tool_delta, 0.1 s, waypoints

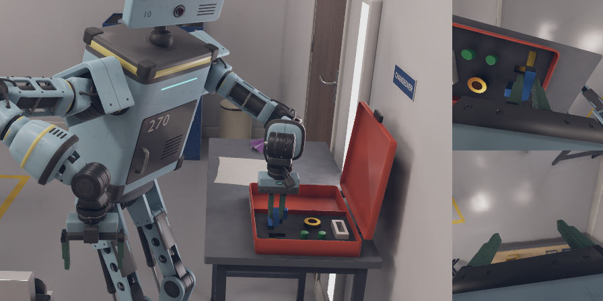R -276 770 1223, -1 100 0, 100 1 10, 110. L 173 787 1543, 0 100 1, -100 0 -2, 17. Base. Camera 887, 1 36 93, 100 -4 0

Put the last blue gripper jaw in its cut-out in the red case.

R500500500500500499500 L523504518500501500483 B500500500
